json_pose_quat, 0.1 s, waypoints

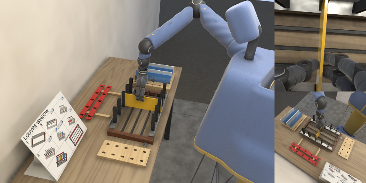R 677 -91 137, -2 5 -100, -40 92 5, 3, tips 0 -13 176, 15 13 178, -15 13 178. Base. Camera -242 1155 1213, 51 -66 -55, -78 -62 3
{"arm": {"position": [0.677, -0.091, 0.137], "rotation": [0.002, 0.204, -0.979, -0.027], "gripper": 0.003, "thumb": [0.000, -0.013, 0.176], "index": [0.015, 0.013, 0.178], "middle": [-0.015, 0.013, 0.178]}, "base": [0.000, 0.000, 0.000]}

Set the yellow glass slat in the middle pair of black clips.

{"arm": {"position": [0.679, -0.093, 0.178], "rotation": [0.003, 0.204, -0.979, -0.027], "gripper": 0.019, "thumb": [0.000, -0.023, 0.176], "index": [0.015, 0.022, 0.177], "middle": [-0.015, 0.022, 0.178]}}
